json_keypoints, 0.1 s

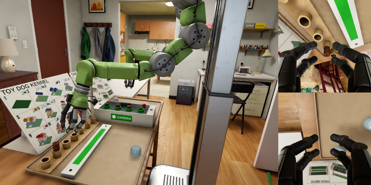R 458 -274 127, 0 0 -100, 0 100 0, 24, tips 18 -20 146, 18 20 147, -18 20 147, -18 -20 146. L 496 415 114, 19 33 -92, -86 51 0, 32, tips 19 24 147, 18 -24 146, -18 -24 146, -18 24 146. Base. Camera 82 923 453, 23 -93 -29, -97 -25 3
{"right": {"points": [457.5, -274.4, 247.4, 457.9, -296.6, 127.4, 458.0, -252.4, 127.3], "thumb": [18.4, -20.2, 146.4], "index": [18.4, 20.0, 146.6], "middle": [-18.4, 20.2, 146.8], "ring": [-18.4, -19.7, 146.2]}, "left": {"points": [472.7, 375.0, 225.1, 473.5, 427.8, 114.3, 518.1, 401.7, 114.2], "thumb": [18.5, 23.9, 146.7], "index": [18.4, -23.8, 146.4], "middle": [-18.4, -24.0, 146.4], "ring": [-18.4, 23.9, 146.3]}, "base": [0.0, 0.0, 0.000]}

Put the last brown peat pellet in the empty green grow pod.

{"right": {"points": [457.4, -274.4, 247.2, 457.8, -296.7, 127.3, 457.9, -252.4, 127.2], "thumb": [18.4, -19.4, 146.5], "index": [18.4, 19.5, 146.9], "middle": [-18.4, 20.3, 146.8], "ring": [-18.4, -19.3, 146.3]}, "left": {"points": [492.7, 418.3, 222.0, 493.9, 471.8, 111.5, 538.5, 445.6, 111.4], "thumb": [18.5, 23.8, 146.7], "index": [18.4, -23.9, 146.4], "middle": [-18.4, -23.3, 146.3], "ring": [-18.4, 23.6, 146.3]}, "base": [0.1, 0.0, 0.000]}
